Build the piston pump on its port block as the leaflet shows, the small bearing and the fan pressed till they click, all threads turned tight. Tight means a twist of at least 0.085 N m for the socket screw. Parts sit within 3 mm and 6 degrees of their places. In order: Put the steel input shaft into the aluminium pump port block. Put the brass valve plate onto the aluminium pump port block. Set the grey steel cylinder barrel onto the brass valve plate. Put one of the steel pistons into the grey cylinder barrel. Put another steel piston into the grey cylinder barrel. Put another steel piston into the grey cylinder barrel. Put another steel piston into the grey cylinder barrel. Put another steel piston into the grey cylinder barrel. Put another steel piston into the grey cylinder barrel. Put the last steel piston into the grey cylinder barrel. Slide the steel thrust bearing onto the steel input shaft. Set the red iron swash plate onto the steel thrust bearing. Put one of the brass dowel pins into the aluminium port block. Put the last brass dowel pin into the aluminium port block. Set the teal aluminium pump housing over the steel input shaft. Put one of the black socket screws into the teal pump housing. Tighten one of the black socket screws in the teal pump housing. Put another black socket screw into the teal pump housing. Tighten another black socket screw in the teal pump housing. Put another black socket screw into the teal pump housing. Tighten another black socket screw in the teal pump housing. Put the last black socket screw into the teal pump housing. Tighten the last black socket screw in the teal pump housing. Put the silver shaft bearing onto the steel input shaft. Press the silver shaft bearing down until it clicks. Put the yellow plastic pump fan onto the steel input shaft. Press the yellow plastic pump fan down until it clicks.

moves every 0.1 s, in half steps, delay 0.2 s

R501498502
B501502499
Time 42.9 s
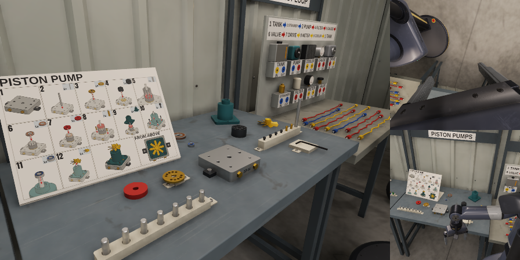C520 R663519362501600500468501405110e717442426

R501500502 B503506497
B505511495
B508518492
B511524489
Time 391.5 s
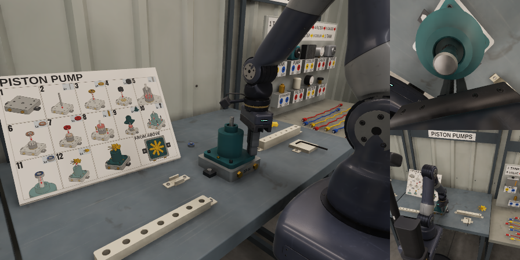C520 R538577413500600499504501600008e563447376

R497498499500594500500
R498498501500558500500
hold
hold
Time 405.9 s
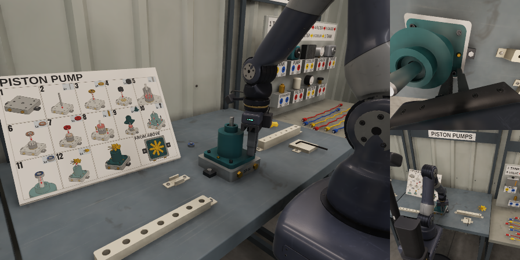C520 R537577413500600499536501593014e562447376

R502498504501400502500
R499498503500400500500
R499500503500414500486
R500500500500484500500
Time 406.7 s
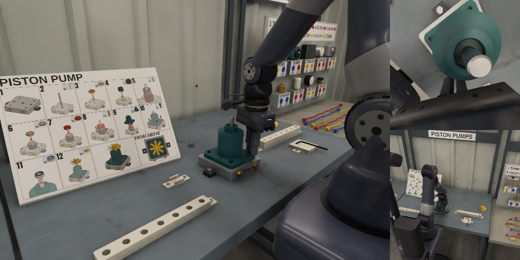C520 R538577414500600499466501594008e562447377

R499498498500602500500
R497498499500600500500
R497498499502586499510
R499498503502518499505
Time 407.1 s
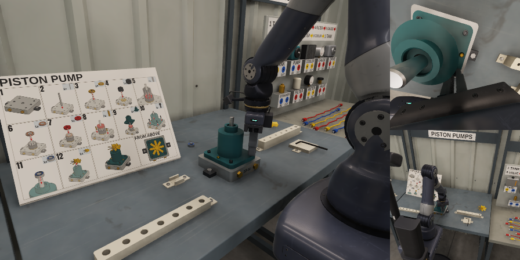C520 R538577413500600499539501592008e563447376

R502500504500442500500
R504500503500408500500
R504500503500402500500
R502500504500400500500
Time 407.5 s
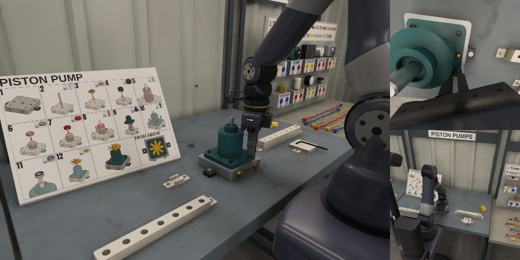C520 R537577413500600499527500596013e562447376

R500500504498400501500
R499498503498400501500
R499498503500414500487
R500500500500484500500
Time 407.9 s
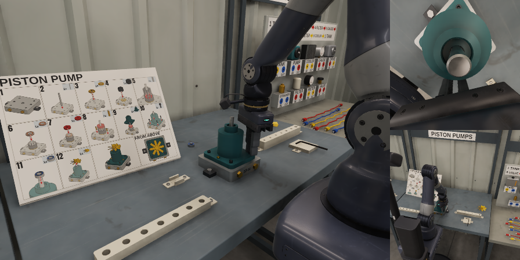C520 R537577414500600499453501589013e562447377

R500500500501558502500
R501500497501594502500
R501500497500602500500
R499500498500602500500
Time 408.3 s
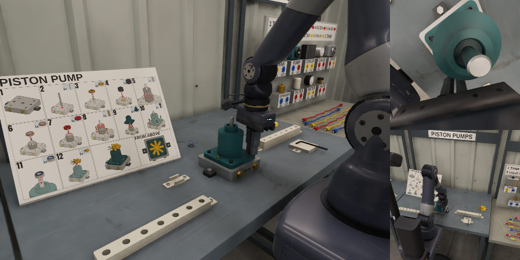C520 R538577414500600499465501594008e562447377

R499500498502602499500
R497500499502602499500
R497500499500594500500
R498500501501560502500
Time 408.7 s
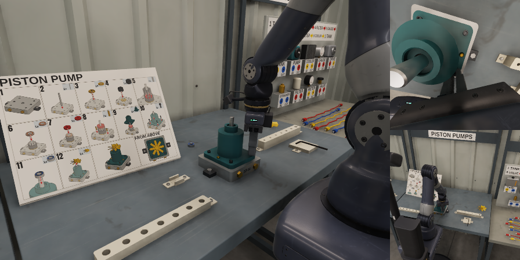C520 R538577413500600499540501592008e563446376

hold
hold
R499500503500502500500
hold
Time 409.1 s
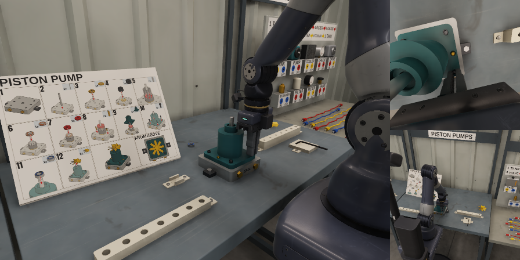C520 R537577412500600499569501572008e563446376

hold
R500500504503458501510
R501500506503416501506
R503500505500400500500
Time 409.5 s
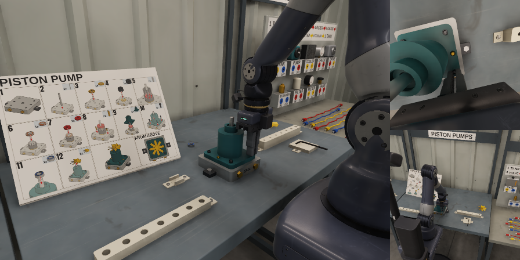C520 R537577413500600499561501580011e563446376

R502500504500400500500
R502498504500402500500
R502498504500398500500
R500500504500398500500
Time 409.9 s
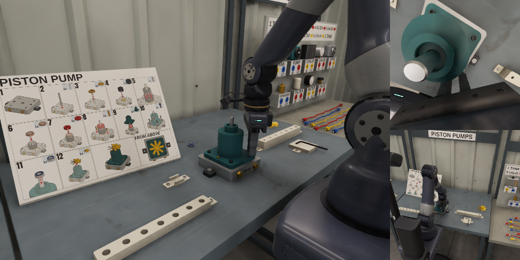C520 R537577414500600499499501600018e562447376

R499500503500414500486
R500500500500486500500
R500498500500560500500
R501498497500594500500
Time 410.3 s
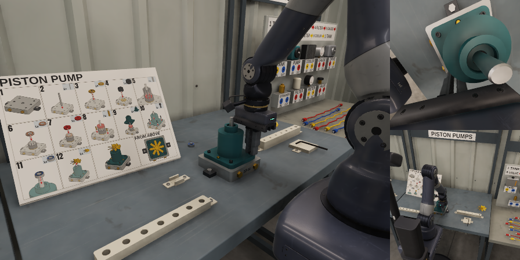C520 R537577414500600499440501580009e562447377

R499498498501602502500
R499498498501602502500
R499498498501602502500
R497498499500602500500
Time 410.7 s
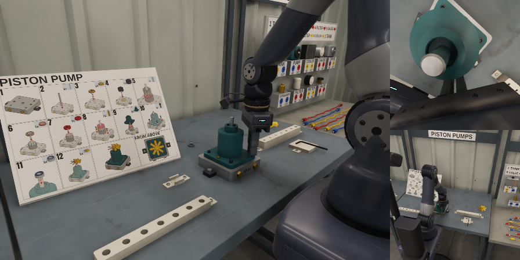C520 R538577413500600499513501599008e563447376

R497498499500588500510
R499498503502516499505
R500498504503442501500
R502500504501408502500
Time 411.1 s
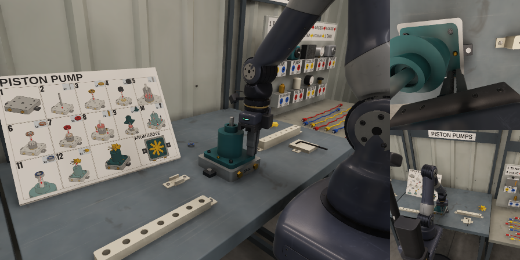C520 R537577413500600499562501579013e562447376

R504500503500400500500
R502500504500400500500
R500500504500400500500
R500500504500402500500
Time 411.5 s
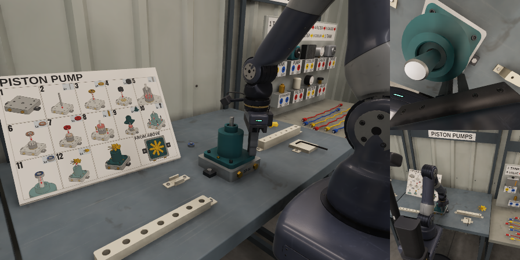C520 R537577414500600499489501599013e563447376

R499498503500412500487
R502498499500482500500
R502500499500560500500
R501500497500594500500
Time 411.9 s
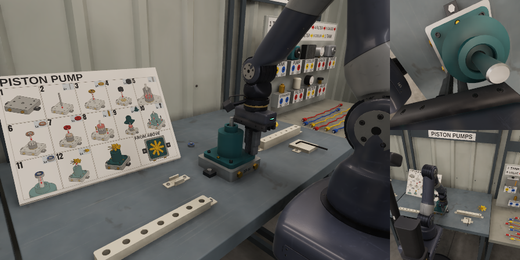C520 R537577414500600499440501580009e562447377

R499500498500602500500
R499500498500604500500
R499500498500602500500
R499500498502602499500
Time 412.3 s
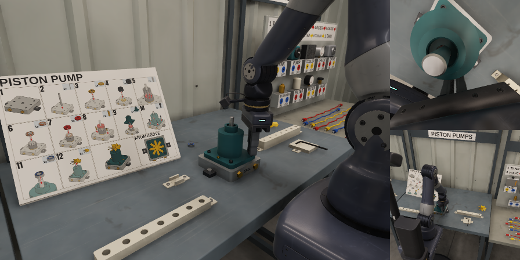C520 R538577413500600499503501600008e562447376

R499500498502590499510
R501500502501520502505
R502500504501444502500
R502498504500406500500
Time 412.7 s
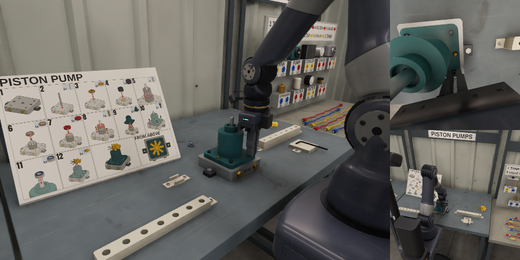C520 R537577413500600499562500579015e562446376

R502498504500400500500
R502500504500400500500
R502500504500400500500
R499500503500400500500
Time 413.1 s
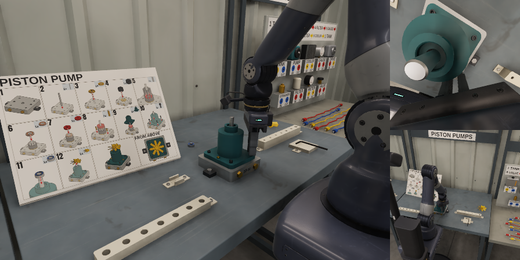C520 R537577414500600499499501600014e563447376

R499500503500414500486
R500500500500484500500
R500498500500560500500
R502498499500596500500
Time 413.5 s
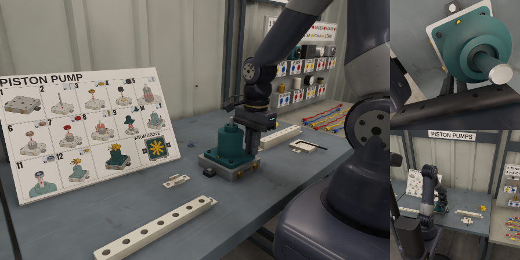C520 R537577414500600499439501580009e562447377

R501498497501604502500
R499498498503604501500
R499498498502602499500
R499498498500602500500
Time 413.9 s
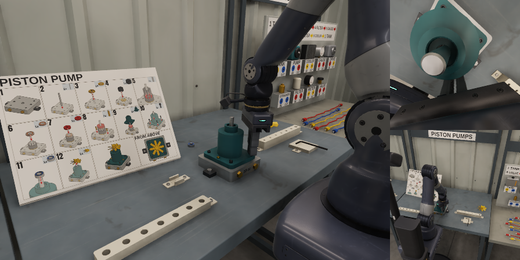C520 R538577413500600499503501600008e563447376

R499498498500590500510
R501498502500518500505
R502500504500442500500
R502500504500408500500
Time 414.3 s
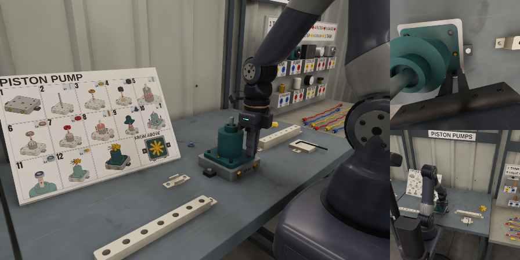C520 R537577413500600499562501579018e563446376

R502500504500400500500
R502500504500398500500
R502500504500400500500
R501498502500400500500
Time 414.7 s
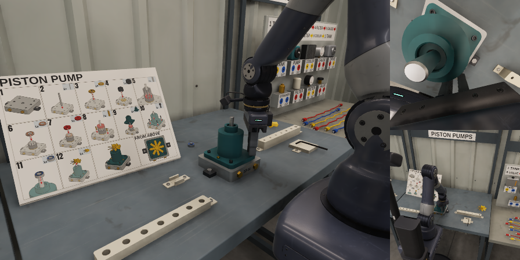C520 R537577414500600499499501600014e562447376

R499498503500414500486
R500500500500486500500
R502500499500560500500
R501500497501594502500
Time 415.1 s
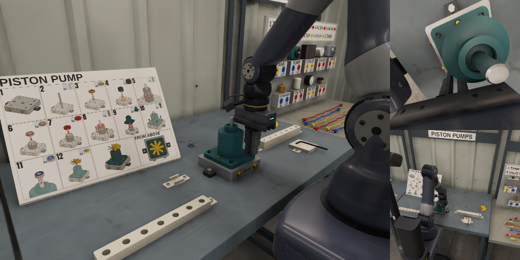C520 R537577414501600499444501583009e562447377

R499500498501600502500
R499500498500602500500
R499500498500602500500
R499500498500602500500
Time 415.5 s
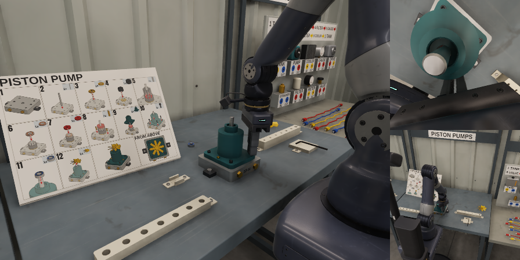C520 R538577413500600499503501600008e563447376

R499500498500596500500
R500500500502560499500
hold
R503500501500504500500
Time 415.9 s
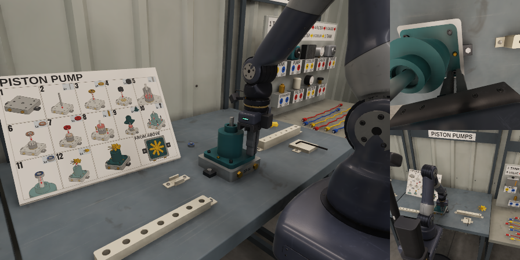C520 R537577413500600499567501575009e563446376

hold
R503500501500492500510
R504500503500458500505
R504500503500420500500
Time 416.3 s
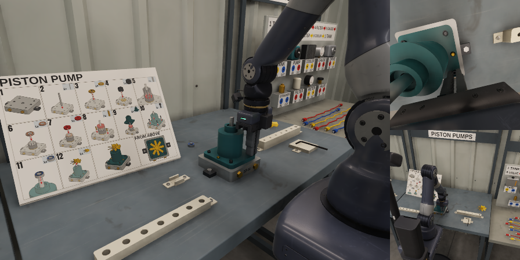C520 R537577413500600499569501572008e563446376

R502500504500404500500
R502500504500400500500
R502500504500398500500
R501498502500400500500
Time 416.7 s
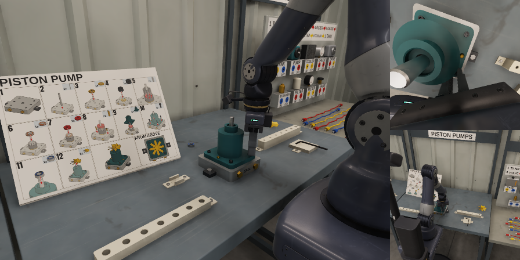C520 R537577413500600499518501598013e562447376

R499498503500400500500
R499500503500408500500
R499500503500442500500
hold
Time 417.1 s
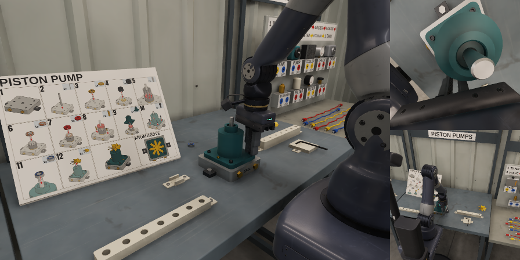C520 R537577414500600499446501584013e562447376

hold
R502500499500500500487
hold
hold
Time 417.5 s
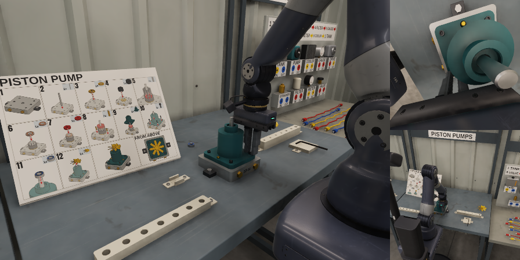C520 R537577414501600499432501574013e562447377

hold
R501500502501508502500
R500500500501542502500
R502500499500580500500
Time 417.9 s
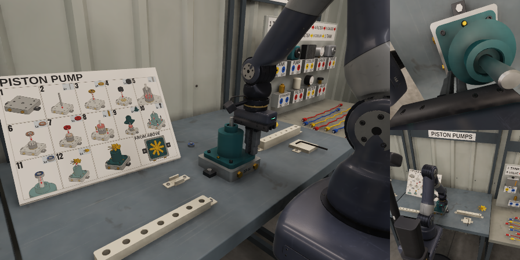C520 R537577414500600499434501575009e562447377

R501500497500598500500
R501498497500602500500
R499498498500602500500
R499500498500602500500
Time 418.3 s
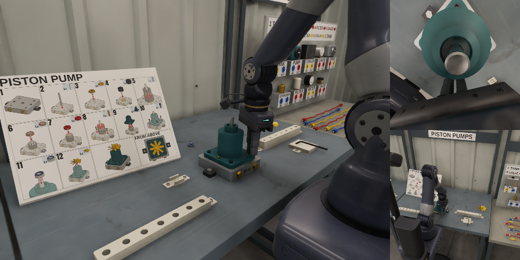C520 R538577413500600499484501599008e562447376

R497500499501602502500
R499500498503596501500
R500498500502562499500
hold
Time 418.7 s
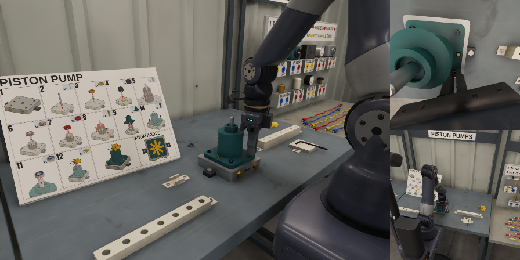C520 R537577413500600499556501583009e563446376

hold
hold
R501498502500500500510
R501498502500500500505
hold
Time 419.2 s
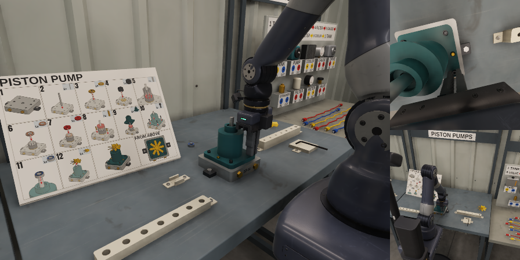C520 R537577413500600499570500572008e562446376

R502500499
R502488499
R502466499
R500450500
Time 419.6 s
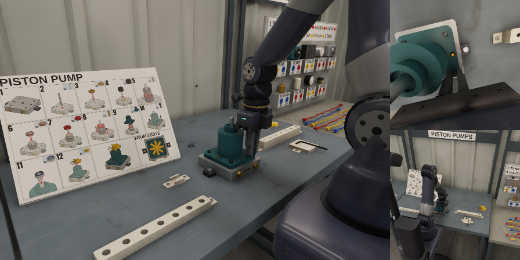C520 R537577413500600499570500572013e563446375

R500444500
R502442499
R502440499
R501440502
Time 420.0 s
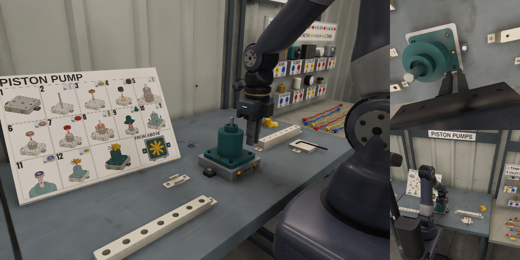C520 R537568413500600500570500572013e568444368

R502442504
R497454517500496500529
R494474538498490501500
R487500560498484501500
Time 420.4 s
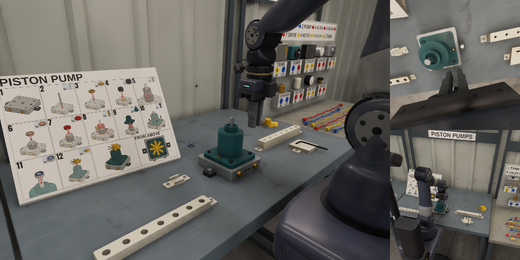C520 R537555413500600500570500572013e574442359

R474524573500480500500
R456538578502474499500
R435544577502470499500
R419546567500468500500
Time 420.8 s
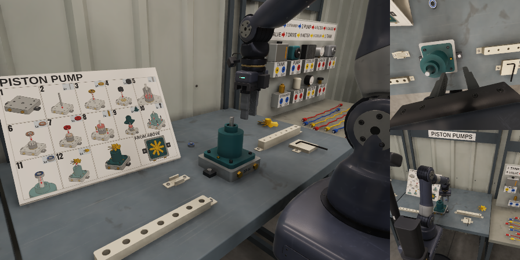C520 R532555427500600499559501581042e566445373

R410548553500468500500
R405548547501468502500
R403546543501468502500
R409546541501472502500
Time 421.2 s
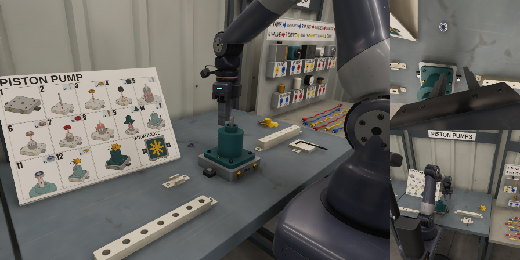C520 R517564440501600499541501591042e555452386

R420548533501476502500
R444548523501482502500
R472544511501490502500
R490530503
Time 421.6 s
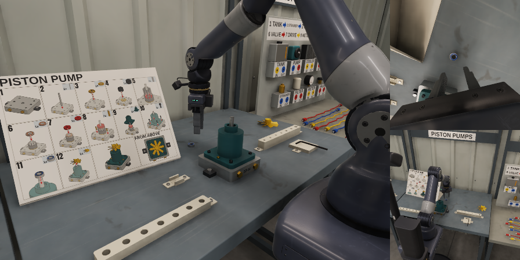C520 R498575448501600498521501598042e541464397

R497512499
hold
hold
hold
